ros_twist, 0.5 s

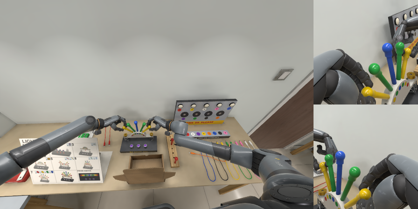R 558 -40 195, 11 65 -75, 87 30 39, 12, tips 16 33 122, 25 63 124, 6 59 123, -14 42 56. L 582 134 202, -6 -48 -87, -74 61 -29, 14, tips 16 -30 123, 25 -61 125, 6 -61 124, -14 -42 56. Base. Camera 132 -14 783, 73 -13 -67, -17 -99 0

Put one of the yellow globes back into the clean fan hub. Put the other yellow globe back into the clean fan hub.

right_twist: {linear: {x: 0.000, y: 0.000, z: 0.000}, angular: {x: 0.00, y: 0.00, z: 0.00}}
right_gripper: {position: 0.029}
right_thumb: {thumb_x: -0.001, thumb_y: -0.032, thumb_z: 0.004}
right_index: {index_x: 0.002, index_y: 0.027, index_z: 0.002}
right_middle: {middle_x: 0.000, middle_y: 0.030, middle_z: 0.003}
right_ring: {ring_x: 0.000, ring_y: -0.001, ring_z: 0.007}
left_twist: {linear: {x: 0.000, y: 0.001, z: -0.001}, angular: {x: 0.00, y: 0.00, z: 0.00}}
left_gripper: {position: 0.030}
left_thumb: {thumb_x: -0.001, thumb_y: 0.028, thumb_z: 0.002}
left_index: {index_x: 0.002, index_y: -0.026, index_z: 0.001}
left_middle: {middle_x: 0.000, middle_y: -0.024, middle_z: 0.001}
left_ring: {ring_x: 0.000, ring_y: 0.002, ring_z: 0.006}
cmd_vel: {linear: {x: 0.000, y: 0.000}, angular: {z: 0.000}}
